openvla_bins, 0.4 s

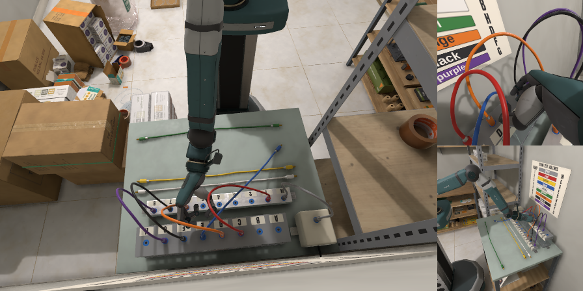R -42 207 649, 47 87 14, -85 49 -22, 13, tips 17 28 107, 17 69 108, 6 43 74. Base. Camera 827, -3 -44 -90

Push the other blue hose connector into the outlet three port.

136 77 144 133 129 128 30 128 128 128 128 125 128 128 128 128 128 128 128
